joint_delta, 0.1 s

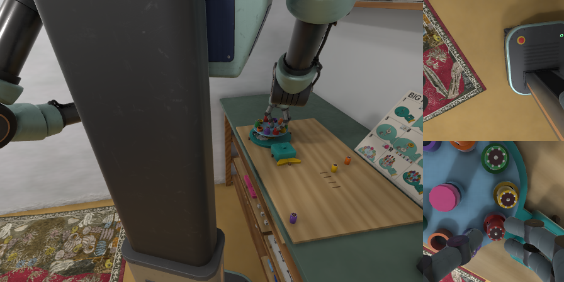R joints 26 -4 60 -4 -86 120, 554 -201 112, 0 0 -100, -47 -88 0, 20, tips 0 -19 145, 12 18 147, -12 18 146. L joints -48 16 127 11 -77 90, 160 282 110, 0 0 -100, -17 -99 0, 126, tips 0 75 145, 12 -74 147, -12 -74 147. Torso joints 919. Base. Camera -372 -173 608, 81 24 -54, 26 -97 -4

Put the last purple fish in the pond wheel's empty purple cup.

R428501642499430490503t500499500i500500500m500501500 L498500501499501500500 B500500500
